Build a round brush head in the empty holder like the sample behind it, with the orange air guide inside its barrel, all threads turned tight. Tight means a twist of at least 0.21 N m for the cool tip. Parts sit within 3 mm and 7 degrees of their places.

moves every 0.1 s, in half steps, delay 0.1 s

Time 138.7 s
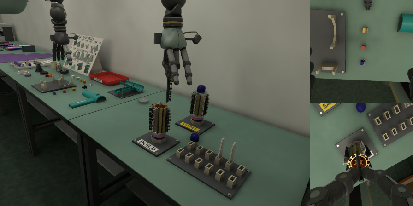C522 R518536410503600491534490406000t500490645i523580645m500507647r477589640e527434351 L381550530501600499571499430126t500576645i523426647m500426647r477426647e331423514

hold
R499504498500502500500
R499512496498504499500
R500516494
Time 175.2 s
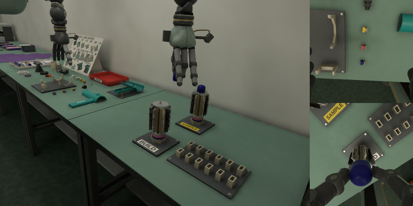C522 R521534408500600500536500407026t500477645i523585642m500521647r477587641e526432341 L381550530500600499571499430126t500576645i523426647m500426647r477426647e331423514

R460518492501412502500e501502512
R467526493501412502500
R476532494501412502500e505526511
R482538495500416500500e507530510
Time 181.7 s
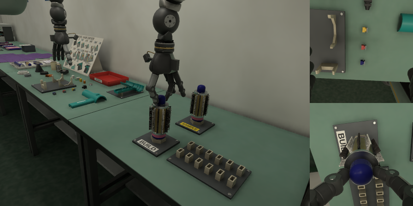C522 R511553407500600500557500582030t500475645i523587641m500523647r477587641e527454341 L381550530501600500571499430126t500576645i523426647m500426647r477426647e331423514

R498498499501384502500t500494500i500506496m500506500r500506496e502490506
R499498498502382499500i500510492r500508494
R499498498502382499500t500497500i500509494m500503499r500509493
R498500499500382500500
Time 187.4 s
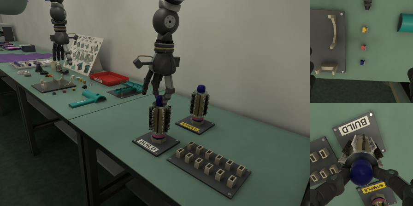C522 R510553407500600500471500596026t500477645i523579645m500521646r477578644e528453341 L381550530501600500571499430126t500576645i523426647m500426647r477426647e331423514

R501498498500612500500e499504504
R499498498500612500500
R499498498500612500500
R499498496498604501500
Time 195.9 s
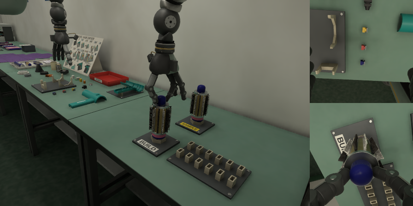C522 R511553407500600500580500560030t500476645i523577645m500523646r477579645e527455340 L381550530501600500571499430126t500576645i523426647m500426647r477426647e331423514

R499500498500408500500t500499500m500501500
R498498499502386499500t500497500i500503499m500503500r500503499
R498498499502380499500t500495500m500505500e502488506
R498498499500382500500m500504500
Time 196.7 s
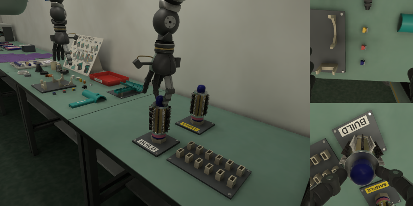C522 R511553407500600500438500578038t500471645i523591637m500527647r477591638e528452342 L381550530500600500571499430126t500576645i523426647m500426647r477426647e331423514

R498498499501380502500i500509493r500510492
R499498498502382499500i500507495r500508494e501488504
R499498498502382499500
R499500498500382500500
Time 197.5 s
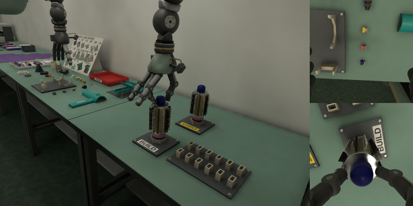C522 R510553406500600499435499424038t500471645i523602629m500527647r477602629e528448343 L381550530501600500571499430126t500576645i523426647m500426647r477426647e331423514

R499500498502380499500e500490508
R499498498500380500500
R499498498500380500500e501488510
R499498498502380501500
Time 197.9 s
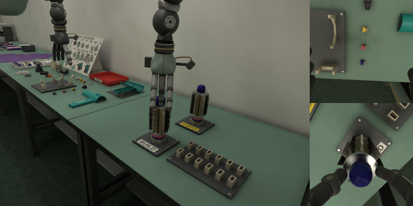C522 R510553406500600500530500404038t500471645i523603629m500527647r477602629e528446345 L381550530501600499571499430126t500576645i523426647m500426647r477426647e331423514

R500498500502382501500e500488506
R501500498500382500500
R499498498500382500500
R499498498502382499500e499488511
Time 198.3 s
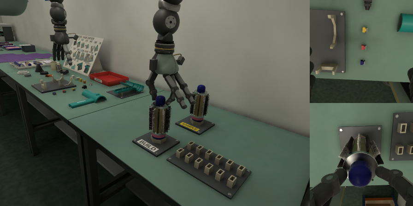C522 R511553407500600500588500452038t500471645i523603629m500527647r477602629e528444345 L381550530501600500571499430126t500576645i523426647m500426647r477426647e331423514

R499500498502388501500
R499498498500430500500
R499498498500474500500
hold
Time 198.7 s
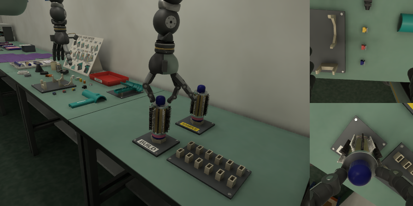C522 R511553407500600500600500504038t500471645i523603629m500527647r477602629e528442346 L381550530501600500571499430126t500576645i523426647m500426647r477426647e331423514

R499500498
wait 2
Rt500504500m500497500
R497498497500502500500t500505500m500495500
R497498497500504500500t500505500
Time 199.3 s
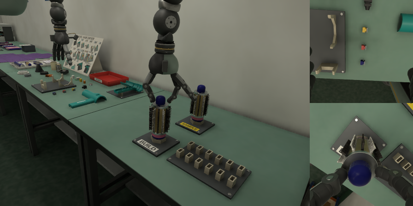C522 R511553407500600500600500503034t500473645i523603629m500525647r477602629e528442346 L381550530501600500571499430126t500576645i523426647m500426647r477426647e331423514

Rt500505500m500495500
R499500498500504500500t500505500m500495500
R499500498500506500500t500502499m500498499
R499500498500514500500t500505498i500497502m500492497r500498502
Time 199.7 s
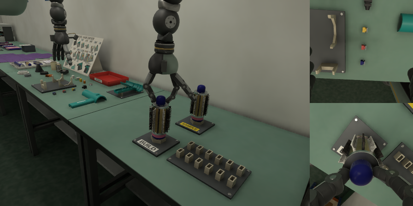C522 R511553407500600500600500499029t500476645i523603629m500522647r477602629e528442346 L381550530501600500571499430126t500576645i523426647m500426647r477426647e331423514

R499500498500528500500t500508497i500494505m500487495r500494505
R499498498500562500500t500510497i500494505m500485495
R499498498500594500500i500494505r500494505e500506500
R499498498499608498500i500494505r500494505
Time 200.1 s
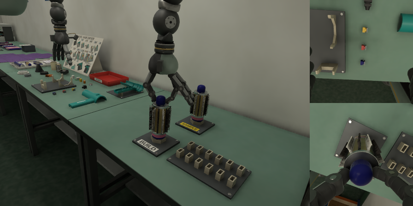C522 R511553406500600500586500448027t500476645i523596634m500521646r477596634e528444345 L381550530500600500571499430126t500576645i523426647m500426647r477426647e331423514

R499498496499612498500i500493505r500493505
R499498496500612500500i500493504
R499498498500612500500i500493504r500495504e500506500
R499498498500614500500i500493504r500494504
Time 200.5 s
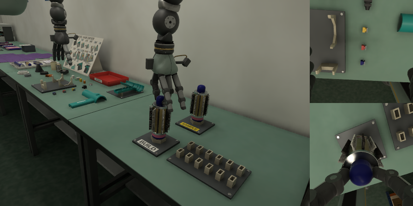C522 R510553406500600500530500404027t500476645i523588639m500521646r477590639e528446344 L381550529500600499571499430126t500576645i523426647m500426647r477426647e331422514

R498498499500614500500i500493504r500494504
R498498499498610501500i500493504r500497502
R498498499498610501500i500493504e502508506
R498498499499612498500
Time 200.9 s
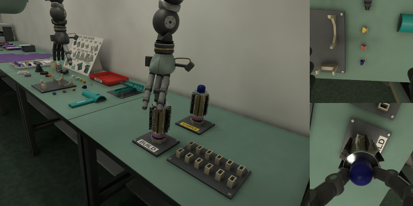C522 R510553406500600500440500420027t500477645i523580644m500521646r477586642e528448343 L381550530501600500571499430126t500576645i523426647m500426647r477426647e331422515

R499498498499612498500
R499498498500612500500e501506502
R499498498500612500500
R499498498500614500500
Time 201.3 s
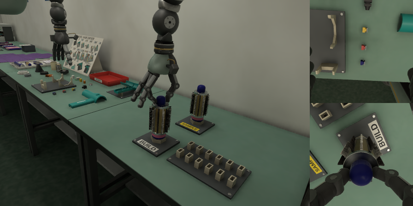C522 R510553407500600500402500481027t500477645i523578645m500521646r477586642e528450343 L381550530500600500571499430126t500576645i523426647m500426647r477426647e331423514

R499498498498612501500
R499498498498612501500e501506502
R498498499500610500500
R499498498499612498500
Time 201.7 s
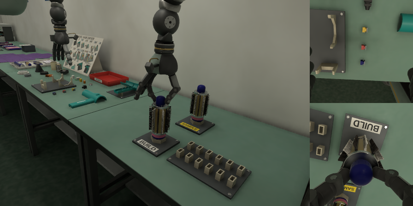C522 R510553407500600500419500559027t500477645i523578645m500521646r477586642e528452342 L381550530500600500571499430126t500576645i523426647m500426647r477426647e331423514

R499498498499614498500e500508500
R499498498500610500500
R499498498500612500500
R499498498500612500500e500502500
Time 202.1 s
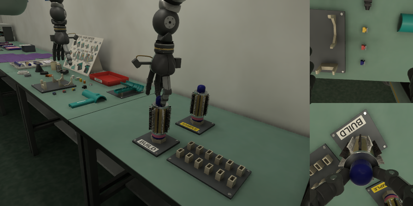C522 R510553407500600500490500599027t500477645i523578645m500521646r477586642e527454341 L381550530500600500571499430126t500576645i523426647m500426647r477426647e331423514

R499498498500614500500
R499498498500614500500
R499498498498604501500
R499498498500564500500
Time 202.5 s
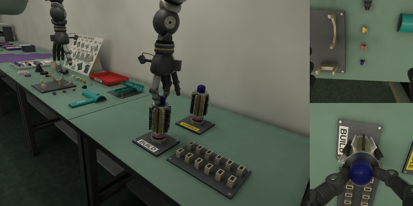C522 R511553407500600500566500575027t500477645i523578645m500521646r477586642e527455341 L381550530501600500571499430126t500576645i523426647m500426647r477426647e331423514

R499498498500524500500
hold
hold
R499498498500516500500t500507498m500490497
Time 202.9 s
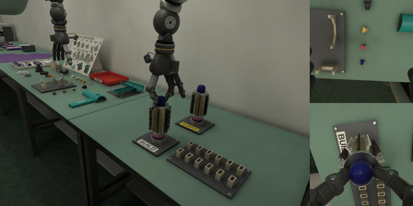C522 R511554407500600500573500568027t500477645i523578645m500521646r477586642e527456340 L381550530501600500571499430126t500576645i523426647m500426647r477426647e331423514

R500498500500530500500t500502499m500496499
R500498500499526498500t500499500m500501500
R499498498499508498500
R498498499500458500500t500499500m500501500e502494506
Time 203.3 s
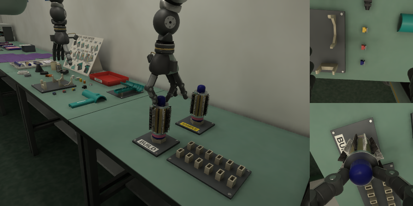C522 R511553407500600500583500556030t500475645i523578645m500523646r477586642e527456341 L381550530501600500571499430126t500576645i523426647m500426647r477426647e331423514

R498498499501408502500t500499500m500501500
R499498498502386501500t500497500m500503500e501488504
R499500498502384499500t500496500
R498498499502382499500t500497500
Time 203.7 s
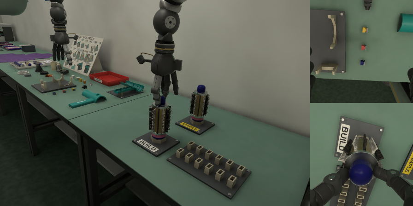C522 R511553407500600500510500599035t500472645i523578645m500525646r477586642e527454341 L381550530500600500571499430126t500576645i523426647m500426647r477426647e331423514

R497498497500382500500i500508496m500502500r500505496
R499498498500382500500i500514492r500509494e502486508
R498500499500382500500i500517489r500512491
R498498499500380500500i500516489m500501500r500511492
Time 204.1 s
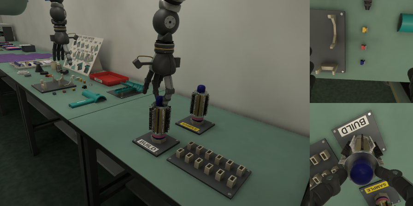C522 R510553407500600500438500578038t500471645i523589639m500526646r477594636e528452342 L381550530501600500571499430126t500576645i523426647m500426647r477426647e331423514

R499498496500382500500i500512491
R499498498501384502500i500508494r500507494e502486506
R499500498501382502500r500504496
R499500498502380499500i500502498r500503497
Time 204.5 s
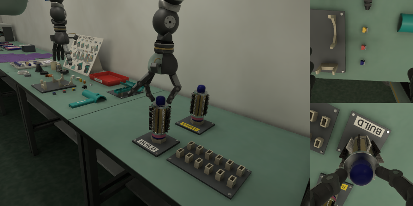C522 R510553407500600500400500491038t500471645i523602630m500527646r477601630e528450343 L381550530501600500571499430126t500576645i523426647m500426647r477426647e331423514

R499500496502380499500
R499498496500380500500e502488508
R499498498500382500500i500503497
R499498498500382500500i500503498
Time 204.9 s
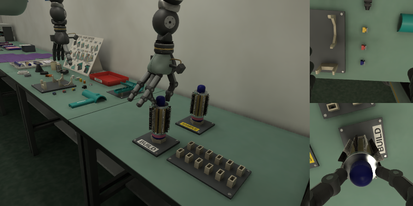C522 R510553407500600500444500417038t500471645i523599632m500527646r477603629e528448344 L381550530501600500571499430126t500576645i523426647m500426647r477426647e331423514

R499500498501382502500e502488506
R499498498502382501500i500503497
R501498498502382499500
R499500498502382499500i500501499e500488508
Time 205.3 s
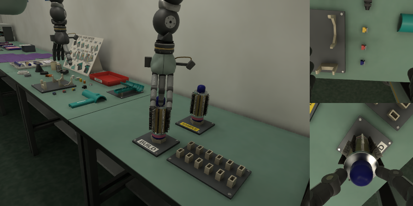C522 R511553406500600500517500402038t500471645i523602629m500527646r477603629e528446344 L381550530501600499571499430126t500576645i523426647m500426647r477426647e331423514

R500498500500380500500
R499498498500382500500
R499498498501382502500
R499498498502382501500e500484506
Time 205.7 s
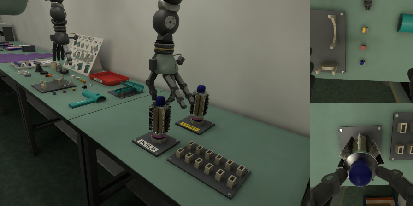C522 R511553407500600500592500461038t500471645i523603629m500527646r477603629e528444346 L381550530500600499571499430126t500576645i523426647m500426647r477426647e331423514

R499500498502388499500
R499500498500430500500
R499498498500474500500
R499498498
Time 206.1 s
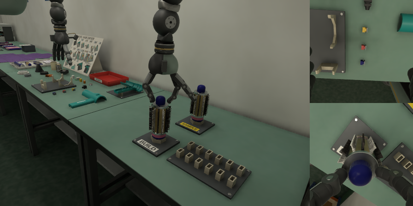C522 R511553407500600500600500503038t500471645i523603629m500527646r477603629e528442347 L381550530501600500571499430126t500576645i523426647m500426647r477426647e331423514

hold
Rt500502500m500499500
Rt500505500m500495500
R499498498500502500500
Rt500505500
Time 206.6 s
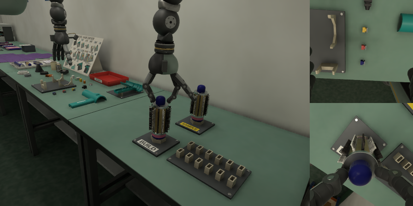C522 R511553407500600500600500502031t500475645i523603629m500523646r477603629e528442346 L381550530501600500571499430126t500576645i523426647m500426647r477426647e331423514

R499500498500504500500t500505500m500495500
R499500498500504500500t500501500
R499500498500506500500t500505498m500493498
R499500496500514500500t500515494i500495504m500478491r500495504
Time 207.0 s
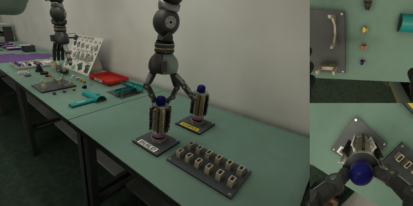C522 R511553407500600500600500499028t500476645i523603629m500522647r477603629e528442347 L381550530501600500571499430126t500576645i523426647m500426647r477426647e331423514

R499500496500528500500t500525489i500494505m500466482r500494505
R499498498500562500500t500527488i500494505m500463480r500494505
R499498498500592500500i500494505m500463480r500494505
R498498499500606500500i500494505r500494505e500508500
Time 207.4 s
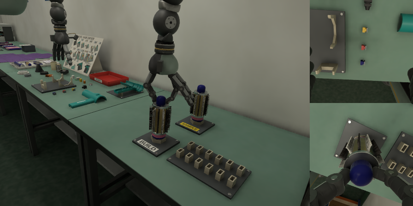C522 R511554407500600500590500457024t500478644i523596634m500520646r477596634e528444345 L381550530500600500571499430126t500576645i523426647m500426647r477426647e331423514

R497498497499608498500i500493505r500493505
R499498498499610498500i500493504r500493504
R499498498500610500500i500493504r500493504
R499498498500610500500i500493504r500493504e499508498
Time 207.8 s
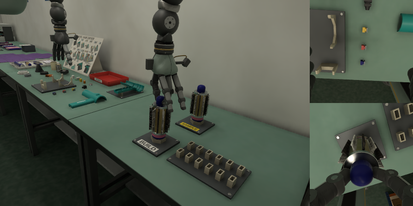C522 R510554406500600500530500405024t500478644i523588640m500520646r477588640e528446344 L381550530501600500571499430126t500576645i523426647m500426647r477426647e331423514

R499498496500610500500i500493504r500493504
R498498499500610500500i500493504r500493504
R498498499500610500500
R498498499498610501500i500496502r500496502e502508506
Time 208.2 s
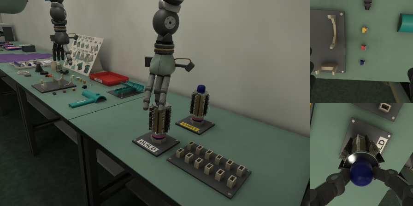C522 R510554406500600500451500413024t500478644i523581644m500520646r477581644e528449343 L381550530501600500571499430126t500576645i523426647m500426647r477426647e331422515

R499498498498610501500
R499498498499612498500
R498498499499602498500e501506502
R499498498500566500500
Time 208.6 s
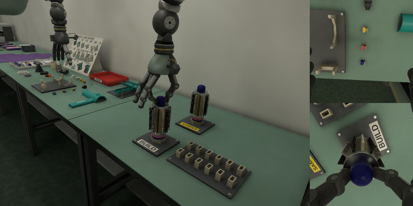C522 R510554406500600500402500480024t500478644i523579645m500520646r477579645e528450343 L381550529500600499571499430126t500576645i523426647m500426647r477426647e331423514

R499498498500526500500
R499498498
hold
R499498498500506500500
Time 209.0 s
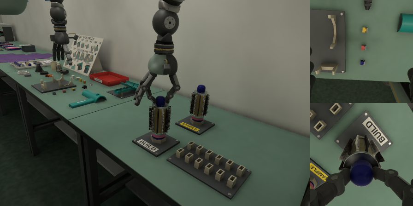C522 R510554407500600500401500485024t500478644i523579645m500520646r477579645e528450343 L381550530501600500571499430126t500576645i523426647m500426647r477426647e331423514

R499498498500534500500
R500498500500566500500
R500498500500582500500
R499498498499582498500e501502502
